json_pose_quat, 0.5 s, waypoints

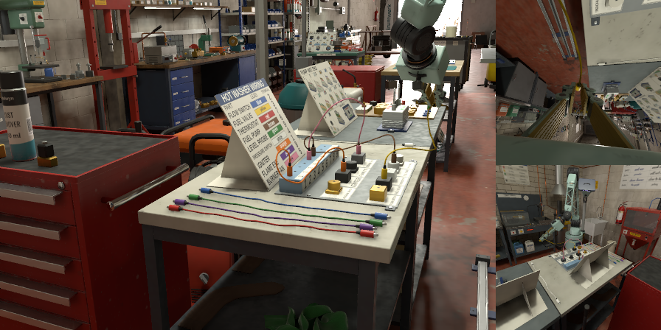R 336 -669 1060, -14 -78 -62, 97 -24 8, 14. Base. Camera 231 980 1315, 40 -87 -28, -91 -41 -3
{"arm": {"position": [0.336, -0.669, 1.060], "rotation": [0.298, 0.719, 0.539, -0.322], "gripper": 0.014}, "base": [0.000, 0.000, 0.000]}

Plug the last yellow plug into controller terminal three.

{"arm": {"position": [0.374, -0.614, 1.123], "rotation": [0.264, 0.832, 0.436, -0.218], "gripper": 0.000}}
